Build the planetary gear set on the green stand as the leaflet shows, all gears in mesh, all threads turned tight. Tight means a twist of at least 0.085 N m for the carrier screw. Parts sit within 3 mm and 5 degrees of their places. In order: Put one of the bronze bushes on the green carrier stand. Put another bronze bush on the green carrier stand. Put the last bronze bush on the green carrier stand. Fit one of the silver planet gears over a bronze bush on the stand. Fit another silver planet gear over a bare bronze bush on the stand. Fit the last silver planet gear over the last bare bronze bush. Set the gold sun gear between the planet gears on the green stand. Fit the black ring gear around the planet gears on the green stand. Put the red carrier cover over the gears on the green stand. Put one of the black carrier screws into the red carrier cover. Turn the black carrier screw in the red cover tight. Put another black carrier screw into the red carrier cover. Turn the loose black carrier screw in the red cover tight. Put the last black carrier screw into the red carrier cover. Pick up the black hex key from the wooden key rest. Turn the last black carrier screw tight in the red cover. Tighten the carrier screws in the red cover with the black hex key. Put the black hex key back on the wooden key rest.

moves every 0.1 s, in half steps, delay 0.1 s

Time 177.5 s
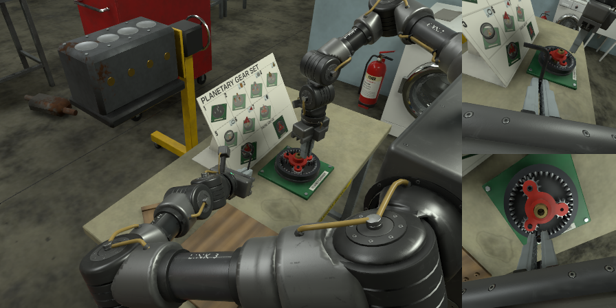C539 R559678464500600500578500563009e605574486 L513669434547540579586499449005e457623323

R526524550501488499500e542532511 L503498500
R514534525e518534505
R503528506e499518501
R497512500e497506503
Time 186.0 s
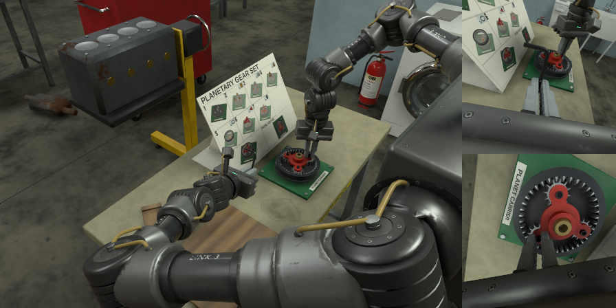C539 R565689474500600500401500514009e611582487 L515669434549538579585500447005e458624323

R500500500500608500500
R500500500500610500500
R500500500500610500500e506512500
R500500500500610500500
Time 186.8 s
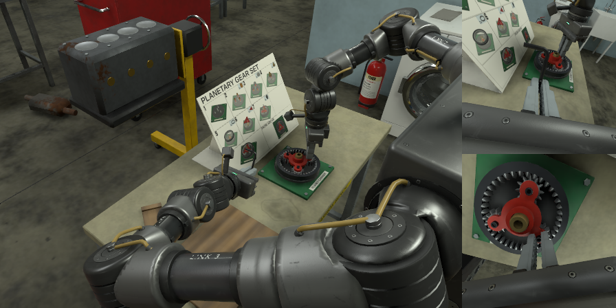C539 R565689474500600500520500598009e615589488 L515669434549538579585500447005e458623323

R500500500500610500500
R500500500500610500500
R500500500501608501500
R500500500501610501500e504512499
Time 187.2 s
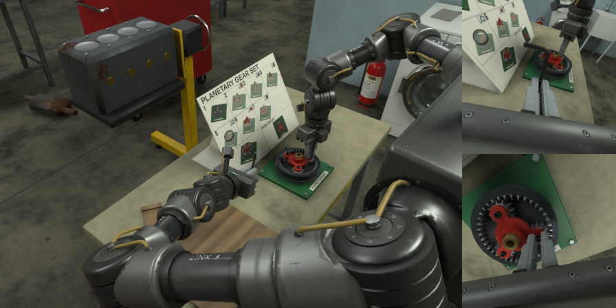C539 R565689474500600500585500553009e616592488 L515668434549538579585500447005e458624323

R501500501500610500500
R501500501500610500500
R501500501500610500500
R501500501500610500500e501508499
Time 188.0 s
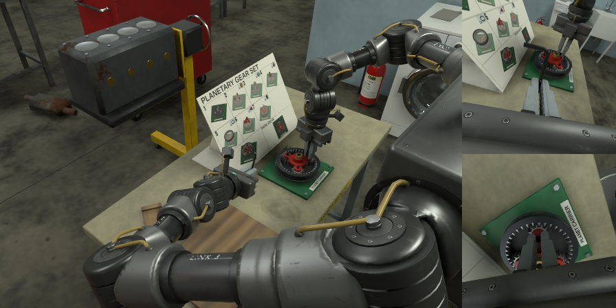C539 R565689474500600500556500417009e618595487 L515669434549537579585500447005e458624323

R501500501500610500500e497496500
R503500500500608500500
R503500500500608500500e500500500
R501500499499610499500
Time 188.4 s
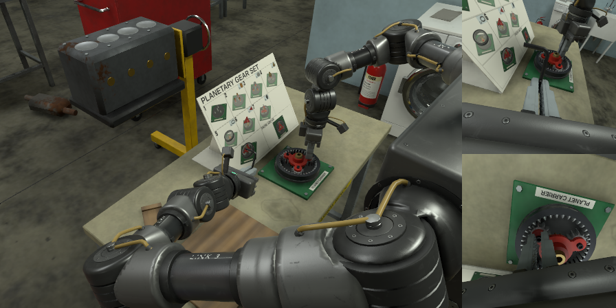C539 R565689474499600500468500405009e618596487 L515668434549537579585500447005e458623323

R501500499500602500510
R501500499500564500506
R501500499500524500500
R500500500
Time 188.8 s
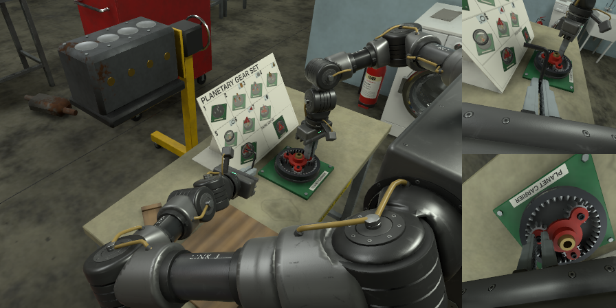C539 R565689474500600500416500446013e619598487 L515669434549538579585500447005e458624324

hold
hold
R500500500500492500500
R500500500500454500500
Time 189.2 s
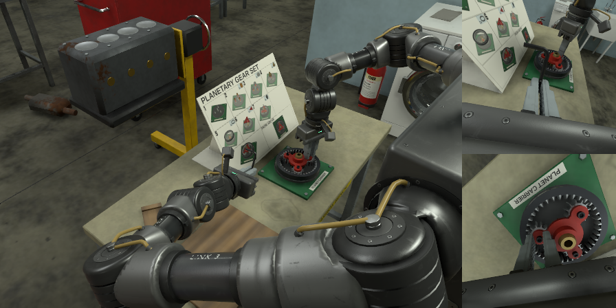C539 R565689474500600500415500447015e619598487 L515669434549538579585500447005e458624324

R499498499500414500500e493488501
R499498499500396500500
R500500500500392500500
R501500499500390500500e493486501
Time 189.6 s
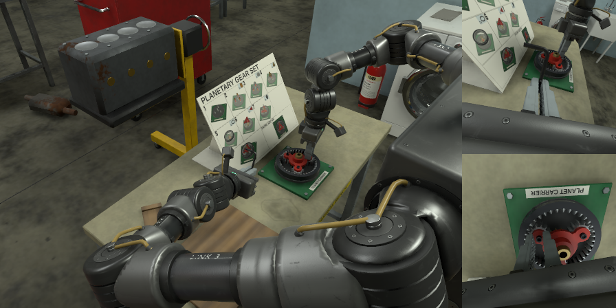C539 R565689474500600500461500408015e618596487 L515669434549538579585500447005e458623324

R501500499500388500500
R500500500500390500500
R500500500500390500500e493484501
R500498500500390500500
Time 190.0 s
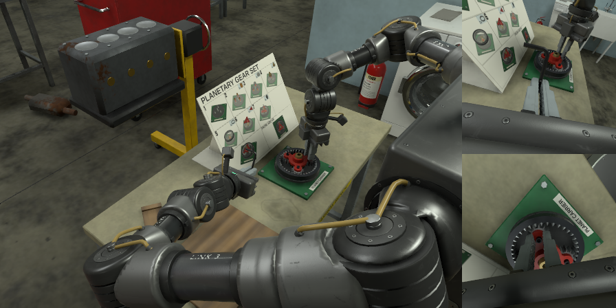C539 R565689474500600500532500405015e617593488 L515669434549538579585500447005e458623323

R500498500500392500500
R500500500500392500500
R500500500500390500500e493480501
R501500499500390500500
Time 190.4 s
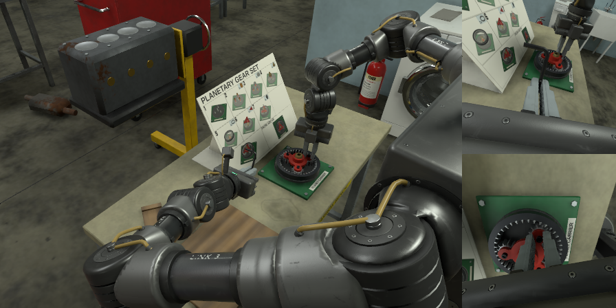C539 R565689474500600500595500468015e616590488 L515669434549538579585500447005e458623323

R500498500501390501500
R500498500500390500500
R500498500500390500500e492482500
R501500499500392500500
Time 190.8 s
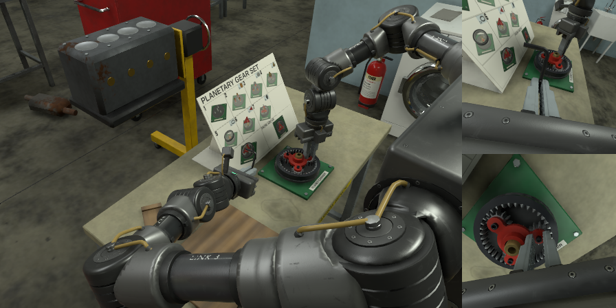C539 R565689474500600500588500547015e614587488 L515668434549538579585500447005e458624323

R500500500500390500500
R500500500500390500500
R500500500500390500500
R500500500500392500500e500496500 Le501500499
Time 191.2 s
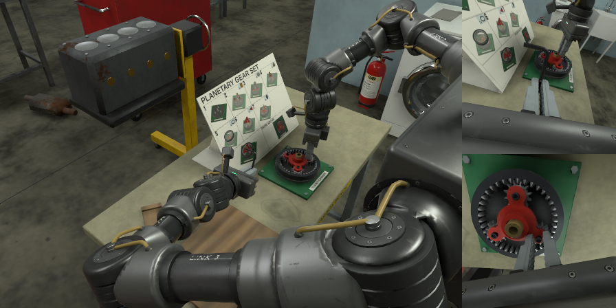C539 R565689474500600500526500597015e612584488 L515669434549538579585500447005e458624323

R500498500500392500500
R500500500500390500500e503500500 Le501500501
R500500500500390500500
R500500500500390500500
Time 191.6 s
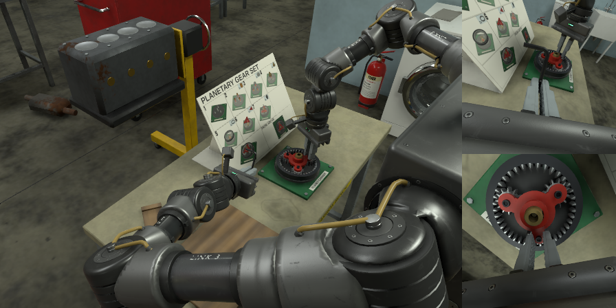C539 R565689474500600500448500585015e612583487 L515669434549538579585500447005e458624323

R499498499500390500500
R501500499500392500500
R500500500500398500500
R500500500500434500500
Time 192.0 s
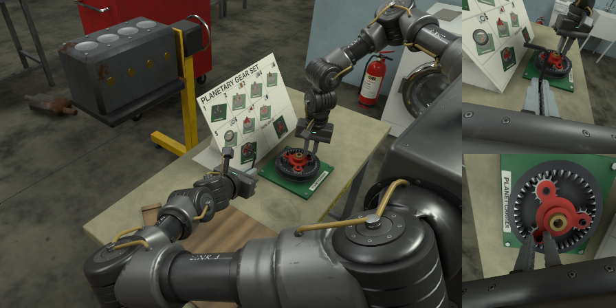C539 R565689474500600500402500521015e610581487 L515669434549537579585500447005e458624323

hold
hold
R500498500500500500485
hold
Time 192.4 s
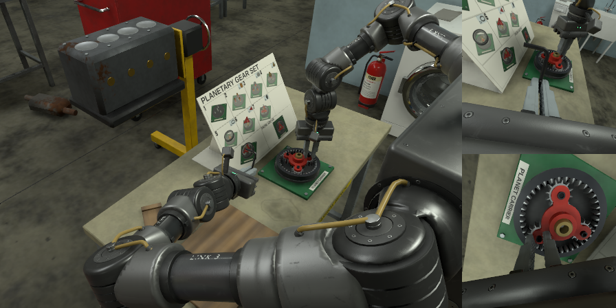C539 R565689474500600500400500502015e610580487 L515669434549538579585500447005e458624323

hold
hold
hold
hold
R501500499500546500500
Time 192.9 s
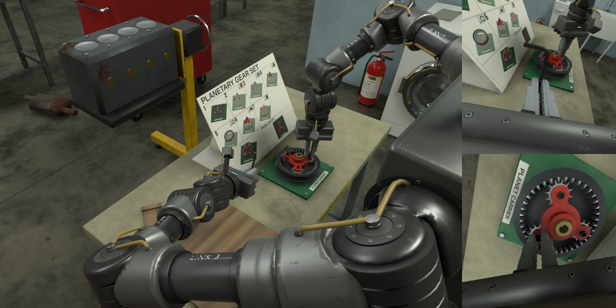C539 R565689474500600500400500502009e610580487 L515669434549538579585500447005e458624323

R501500499500592500500
R501500499499608501500
R501500499499610501500
R500500500500610500500
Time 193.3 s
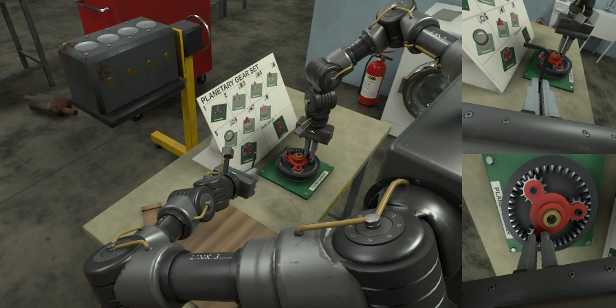C539 R565689474500600500420500561009e612583488 L515669434549538579585500447005e458624323

R500500500500608500500e503512500
R500500500500610500500
R500500500500610500500
R500500500500610500500
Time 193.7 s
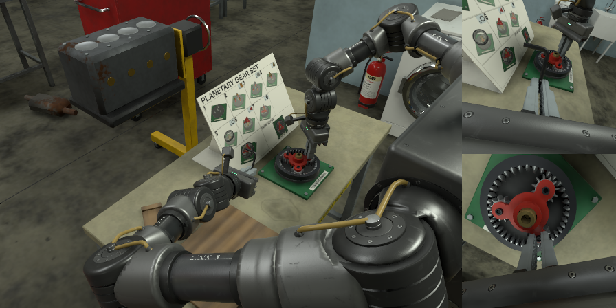C539 R565689474500600500489500599009e614586488 L515669434549538579585500447005e458624323

R500500500500610500500
R500500500500610500500e506508500
R500500500500610500500
R500500500500610500500
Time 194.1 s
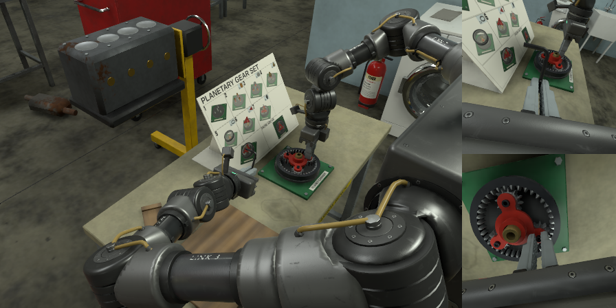C539 R565689474500600500565500576009e615589488 L515668434549537579585500447005e458624323

R500500500500608500500
R501500501500608500500
R501500501500608500500
R501500501500610500500e504510499
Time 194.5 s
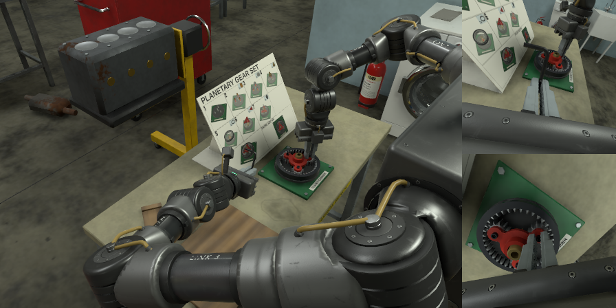C539 R565689474500600500599500515009e617593488 L515669434549538579585500447005e458624323

R501500501500610500500
R501500501500608500500
R501500501501608499500
R501500501501610499500e500504500
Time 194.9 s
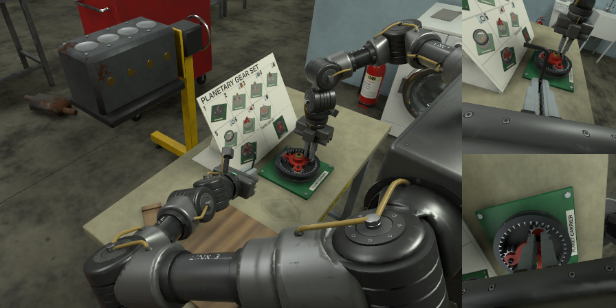C539 R565689474500600500572500430009e618595487 L515669434549537579585500447005e458624323

R501500501500610500500e496490501
R501500501500610500500
R503500500500608500500
R503500500500608500500e497500500
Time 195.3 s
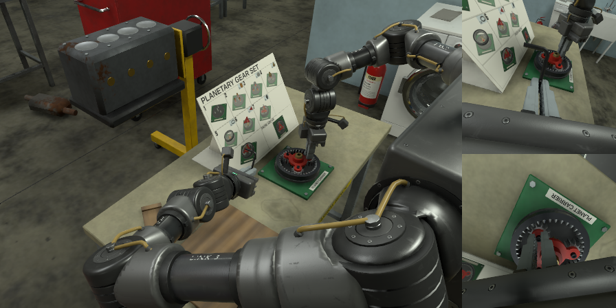C539 R564689474500600500498500400009e618596487 L515668434549537579585500447005e458624323

R503500500500610500500e496490501
R503500500500610500500
R501500499500602500510
R501500499499564499506e500502500
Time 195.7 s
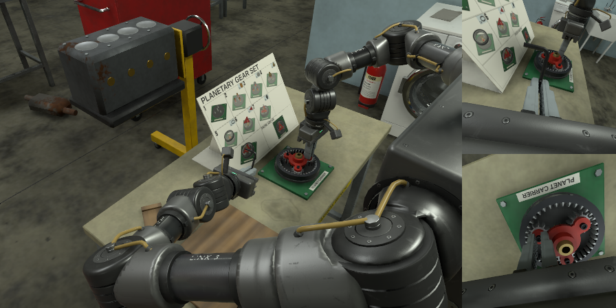C539 R565689474500600500426500433009e618596487 L515669434549537579585500447005e458624323

hold
R500500500500504500500
R499500499500492500500
R500500500500454500500
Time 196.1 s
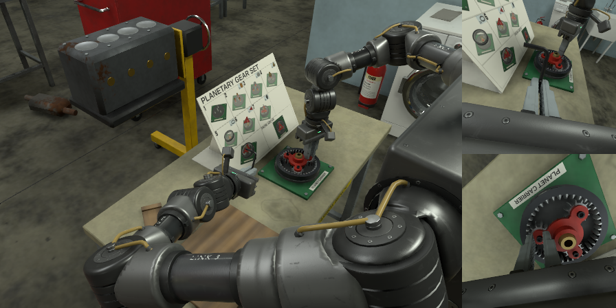C539 R565689474500600500415500448015e618596487 L515669434549538579585500447005e458624323

R500500500500412500500
R500500500500394500500
R499498499500390500500e493484501
R499498499500390500500
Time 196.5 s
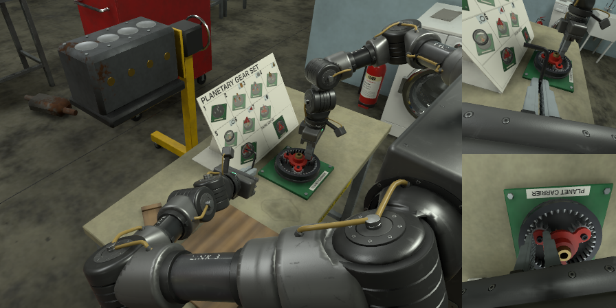C539 R565689474500600500462500408015e618595487 L515669434549538579585500447005e458624323

R501500499500390500500
R503500500500392500500e493484501
R500498500500390500500
R500498500500390500500
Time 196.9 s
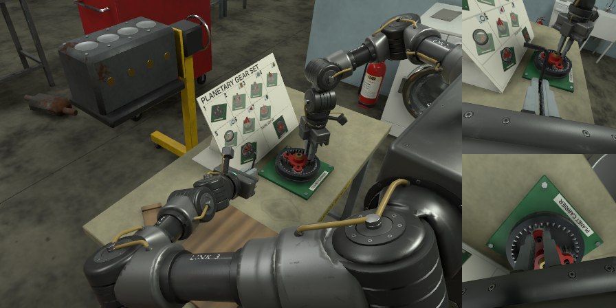C539 R565689474500600500542500409015e617592488 L515669434549538579585500447005e458624323

R500500500500392500500
R500500500500392500500e493480501
R500500500500390500500
R500498500500390500500
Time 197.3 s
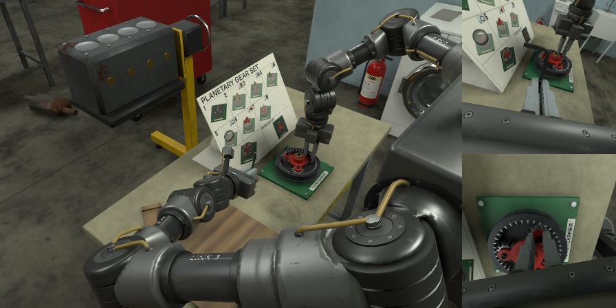C539 R565689474500600500595500468015e615589488 L515669434549538579585500447005e458624323

R499498499500390500500
R500500500500390500500e494484500
R500500500500390500500
R500500500500390500500
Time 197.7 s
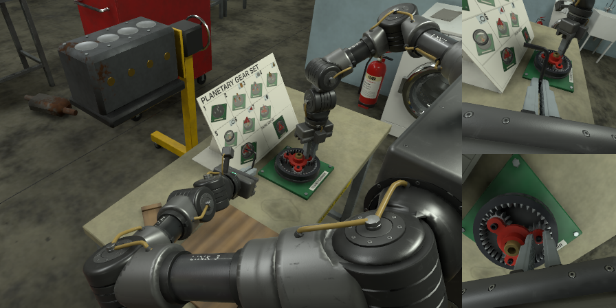C539 R565689474500600500589500547015e613586488 L515668434549538579585500447005e458624323

R501500499500390500500e490482498
R500498500500390500500e497494500 Le500498500
R500498500500390500500
R501502499500390500500
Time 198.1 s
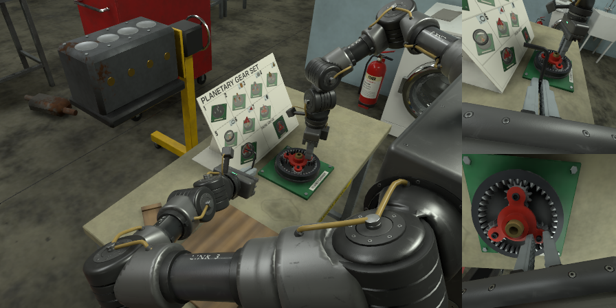C539 R565689474500600500526500596015e612583488 L515669434549538579585500447005e458624323

R500500500500390500500e503502500 Le500500500
R500500500500390500500
R500500500500390500500
R500498500500390500500e503502500 Le500500500
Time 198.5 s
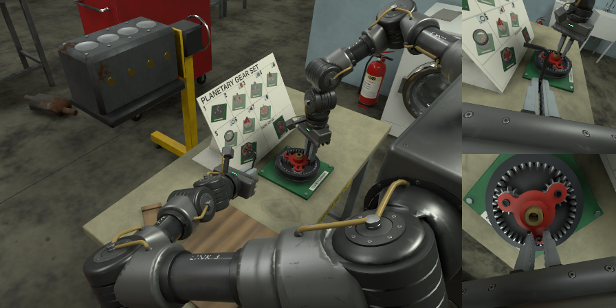C539 R565689474500600500457500590015e612583488 L515669434549538579585500447005e458624323

R500498500500392500500
R500500500500392500500
R500500500500398500500
R501500499500436500500
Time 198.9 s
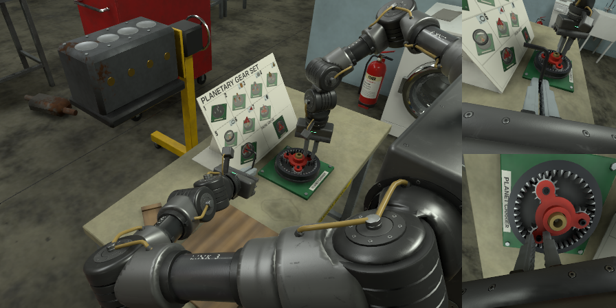C539 R565689474500600500405500530015e612582487 L515669434549538579585500447005e458624323

R500498500500476500500
hold
R500500500500500500486
hold
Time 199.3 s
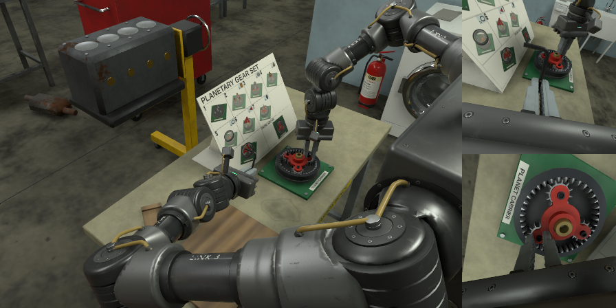C539 R565689474500600500400500502015e611581487 L515669434549538579585500447005e458624323

hold
hold
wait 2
R501500499500546500500
R501500499500590500500
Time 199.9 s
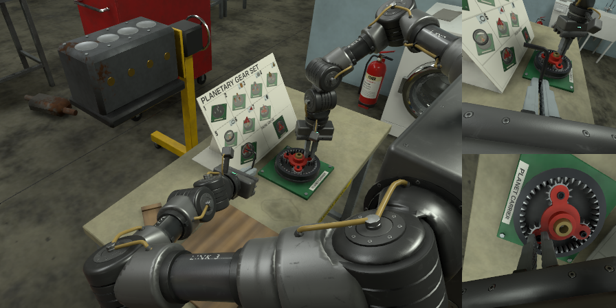C539 R565689474500600500400500502009e611581487 L515669434549538579585500447005e458624323

R501500499500608500500
R500500500500610500500
R500500500499610501500e506514500
R500500500499610501500
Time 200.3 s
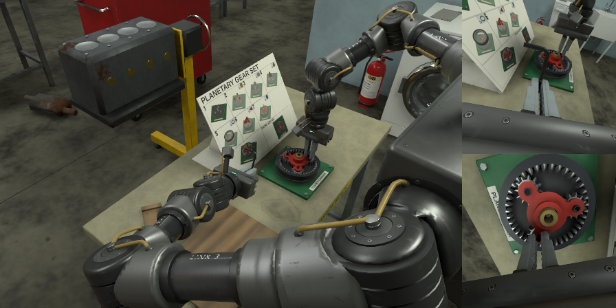C539 R565689474500600500427500568009e613585488 L515669434549538579585500447005e458624323

R500500500500610500500
R500500500500610500500
R500500500500608500500
R500500500500610500500e506508500
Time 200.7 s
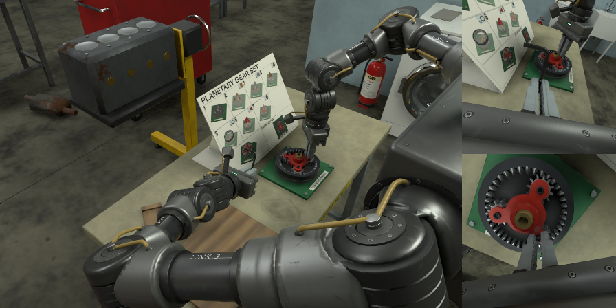C539 R565689474500600500489500599009e615588488 L515669434549538579585500447005e458623323

R500500500500610500500
R500500500500610500500
R500500500500610500500
R500500500500608500500
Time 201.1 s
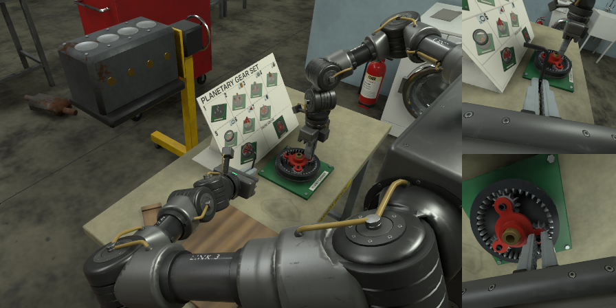C539 R565689474500600500573500568009e616591488 L515669434549538579585500447005e458624323

R501500501500610500500
R501500501500610500500e501510499
R501500501500610500500
R501500501500608500500
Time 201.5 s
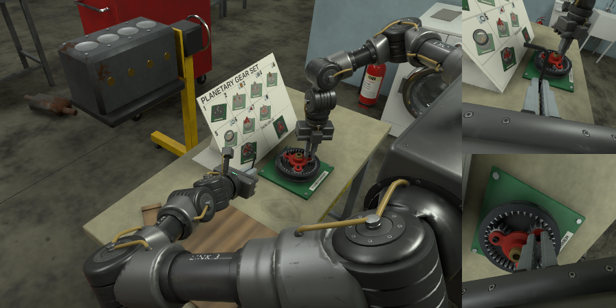C539 R565689474500600500600500494009e618594488 L515668434549537579585500447005e458624323

R501500501500610500500
R501500501499610499500e494496500
R501500501499610499500e493488501
R501500501501608499500
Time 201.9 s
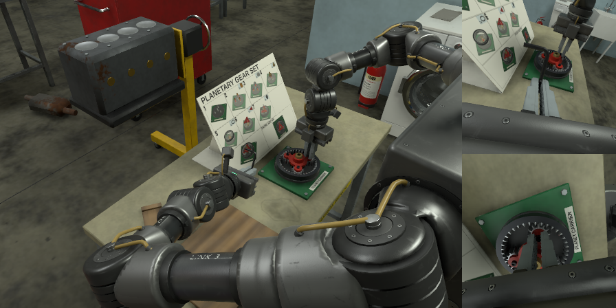C539 R565689474500600500564500423009e618596487 L515668434549538579585500447005e458623323

R501500501501608499500e500504500
R503500500500608500500e499492501
R503500500500610500500
R503500500500610500500
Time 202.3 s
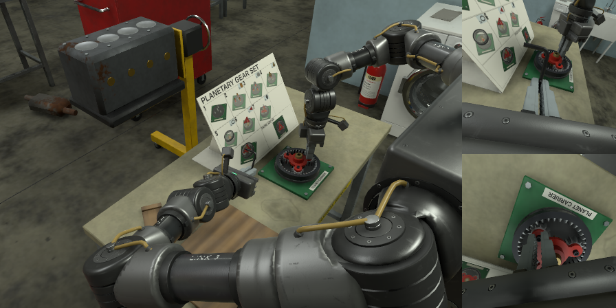C539 R565689474500600500498500400009e618595487 L515669434549537579585500447005e458624323

R501500499500610500500e501510499
R501500499500602500510
R501500499500566500506
hold
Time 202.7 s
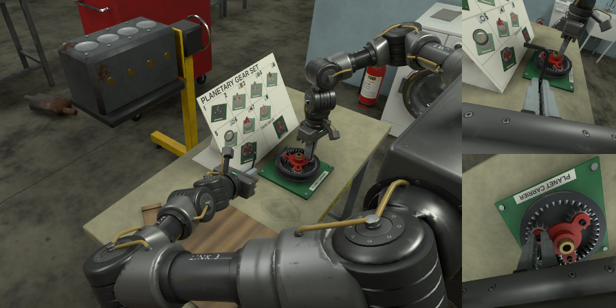C539 R565689474500600500421500439009e619597487 L515669434549538579585500447005e458624323

hold
R500500500500492500500
R500500500500454500500
R500498500500414500500
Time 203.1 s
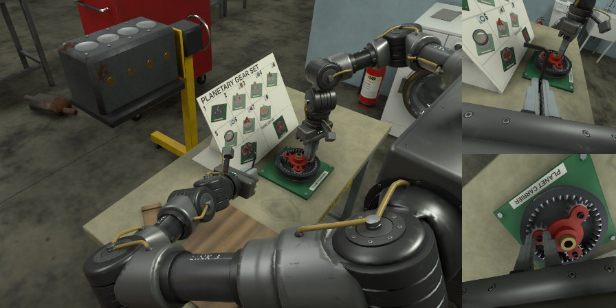C539 R565689474500600500416500446015e619598487 L515668434549538579585500447005e458624323

R500498500500394500500e493484501
R500500500500390500500
R499500499500390500500
R500500500500392500500e490486501
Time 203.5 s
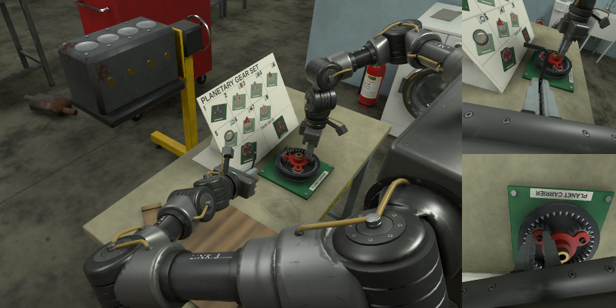C539 R565689474500600500472500404015e618595487 L515668434549537579585500447005e458623323

R500498500500390500500
R500498500500390500500
R499500499500390500500
R501500499500390500500e490482501
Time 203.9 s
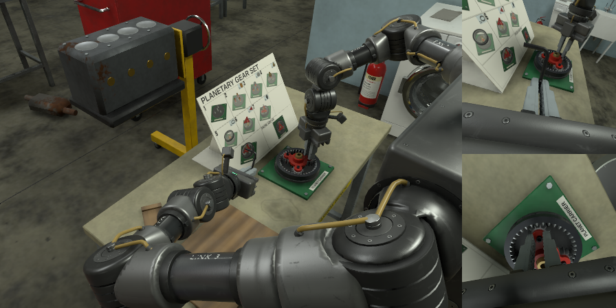C539 R565689474500600500551500414015e617592488 L515669434549538579585500447005e458624323

R500500500500392500500
R500498500500390500500
R500498500500390500500
R500500500500392500500
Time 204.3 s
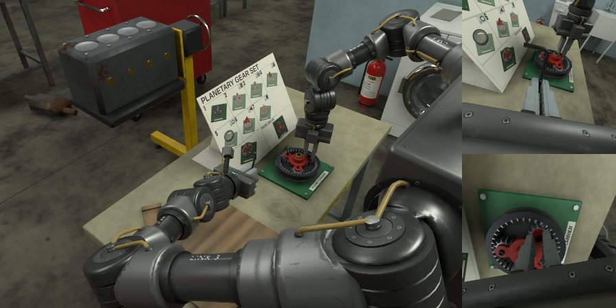C539 R565689474500600500598500478015e615589488 L515669434549537579585500447005e458624323

R500500500500392500500e492482500
R500500500500390500500
R499498499501388501500
R501500499500390500500
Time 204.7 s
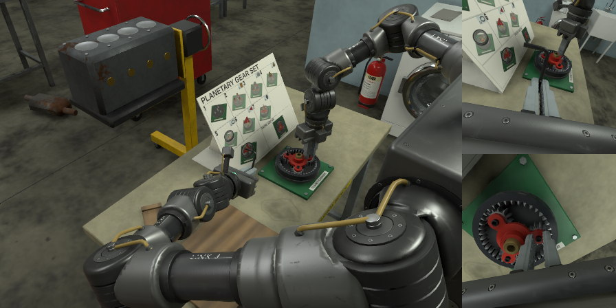C539 R565689474500600500583500555015e613586488 L515668434549538579585500447005e458623323

R501500501500390500500e486480499
R501500501500392500500e494490500 Le499504499
R500498500500390500500
R499498499500390500500
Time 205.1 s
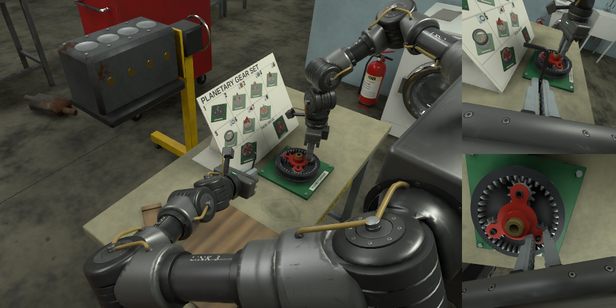C539 R565689474500600500517500599015e612583488 L515669434549537579585500447005e458624323

R499500499500390500500e503504500 Le501500499
R501500499500390500500
R503500500500390500500
R500500500500390500500
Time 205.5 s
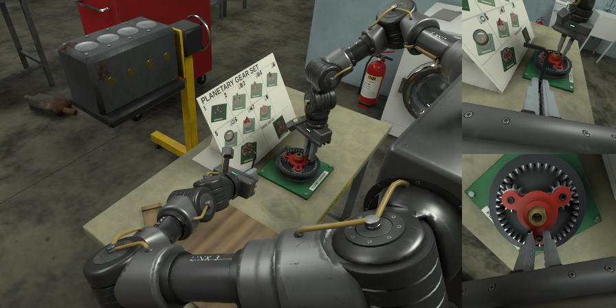C539 R565689474500600500439500580015e612583488 L515668434549537579585500447005e458624323

R499500499500390500500
R500498500500398500500
R500498500500436500500
R500500500500476500500
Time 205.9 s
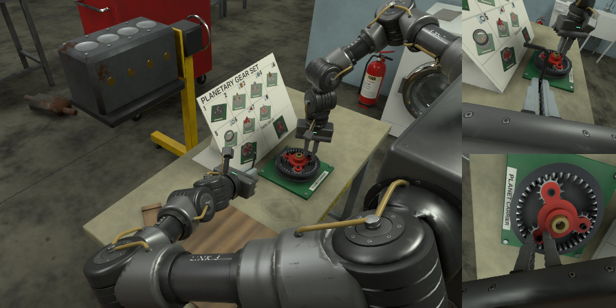C539 R565689474500600500401500513015e610581487 L515669434549537579585500447005e458624323

hold
R500500500499500499485
hold
hold
